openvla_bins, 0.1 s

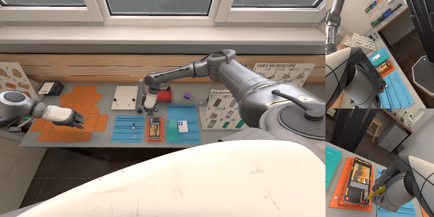R -71 24 810, -5 51 86, -35 80 -49, 4, tips 17 38 134, 26 58 135, 8 59 135, -11 38 70. L -407 89 590, 17 49 85, -99 8 15, 0, tips 23 -48 87, 19 -52 135, 6 -47 80, -11 -44 71. Base. Head -18 60. Camera 829, 0 -50 -87

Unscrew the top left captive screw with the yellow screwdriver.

128 128 128 129 108 93 0 128 128 128 128 128 128 128 128 128 128 128 128 128 128 128 128 128 128 0 128 128 128 128 128 128 128 128 128 128 128 128 128 128 128 128 128
